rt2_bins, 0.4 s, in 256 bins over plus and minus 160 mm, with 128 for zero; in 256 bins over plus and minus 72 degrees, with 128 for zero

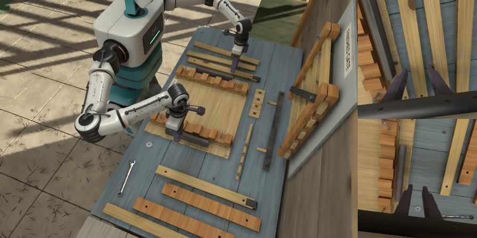R 391 -330 129, 0 0 -100, 0 -100 0, 26. L 501 256 51, 0 0 -100, 4 100 0, 53. Base. Camera 594 -849 1023, -21 55 -81, 93 36 0

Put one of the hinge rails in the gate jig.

0 128 128 128 128 128 128 202 125 128 102 127 127 128 148 128 128 128
